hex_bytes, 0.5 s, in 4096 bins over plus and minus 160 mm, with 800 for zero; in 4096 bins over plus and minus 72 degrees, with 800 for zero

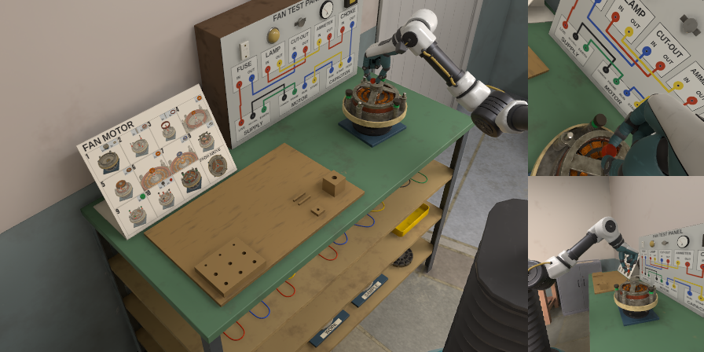R 300 882 1409, -4 100 2, -86 -4 50, 4, tips 15 34 124, 15 61 125, 7 45 63, -10 43 56, -22 42 51. Base. Camera 1098, -3 67 74, 100 4 0

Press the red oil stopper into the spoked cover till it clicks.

64780D8537F67F0899FE9800800800800800800800800800800800800800800800800800800
